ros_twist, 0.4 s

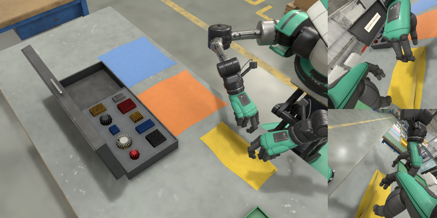R 540 -38 114, 0 0 -100, 7 100 0, 50, tips 15 14 125, 24 80 126, 6 79 126, -10 41 66, -21 39 59. L 593 97 121, 6 -3 -100, -75 66 -6, 50, tips 15 -14 125, 24 -79 126, 7 -80 125, -10 -40 66, -22 -39 60. Base. Camera 1171 340 1003, -38 -52 -76, -79 61 -2

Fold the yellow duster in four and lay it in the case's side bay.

right_twist: {linear: {x: 0.002, y: 0.027, z: -0.033}, angular: {x: 0.00, y: 0.00, z: 0.08}}
right_gripper: {position: 0.050}
right_thumb: {thumb_x: 0.000, thumb_y: 0.000, thumb_z: 0.000}
right_index: {index_x: 0.000, index_y: 0.000, index_z: 0.000}
right_middle: {middle_x: 0.000, middle_y: 0.000, middle_z: 0.000}
right_ring: {ring_x: 0.000, ring_y: 0.000, ring_z: 0.000}
right_little: {little_x: 0.000, little_y: 0.000, little_z: 0.000}
left_twist: {linear: {x: 0.079, y: -0.020, z: -0.015}, angular: {x: 0.06, y: 0.09, z: -0.53}}
left_gripper: {position: 0.050}
left_thumb: {thumb_x: 0.000, thumb_y: 0.000, thumb_z: 0.000}
left_index: {index_x: 0.000, index_y: 0.000, index_z: 0.000}
left_middle: {middle_x: 0.000, middle_y: 0.000, middle_z: 0.000}
left_ring: {ring_x: 0.000, ring_y: 0.000, ring_z: 0.000}
left_little: {little_x: 0.000, little_y: 0.000, little_z: 0.000}
cmd_vel: {linear: {x: 0.000, y: 0.000}, angular: {z: 0.000}}
